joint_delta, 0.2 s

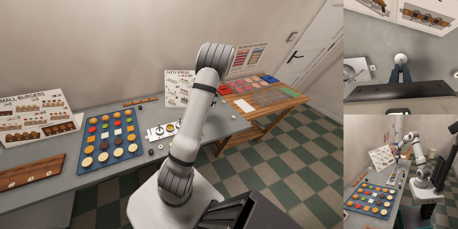R joints 69 33 103 0 44 -46, 252 -501 79, 0 0 -100, -40 -92 0, 9. Torso joints 539. Base. Head -43 47. Camera -18 95 690, 50 -47 -73, -68 -73 0

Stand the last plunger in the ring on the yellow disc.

R500476498500525500491 B500500500
